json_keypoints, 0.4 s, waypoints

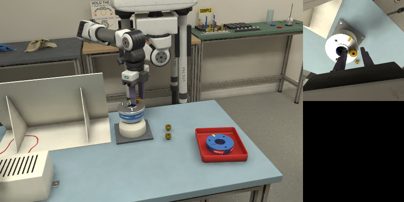R 628 -131 137, -1 0 -100, -78 62 0, 42. Base. Camera 1557 -156 588, -89 7 -45, 10 99 -4
{"arm": {"points": [629.2, -130.3, 257.2, 652.7, -149.9, 137.1, 603.9, -111.1, 137.4]}, "base": [0.0, 0.0, 0.000]}

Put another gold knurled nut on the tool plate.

{"arm": {"points": [633.5, -116.5, 281.8, 660.1, -131.4, 161.7, 605.1, -102.1, 162.0]}}
